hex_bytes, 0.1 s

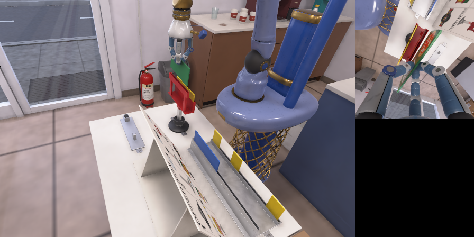R 25 322 753, 2 100 0, -92 2 -39, 1, tips 0 -9 147, 6 5 145, -6 5 145. Base. Camera 658, 3 62 78, 100 -5 0

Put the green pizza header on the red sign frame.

7F97FD815800800800FFF800800800800800800800800800800800800
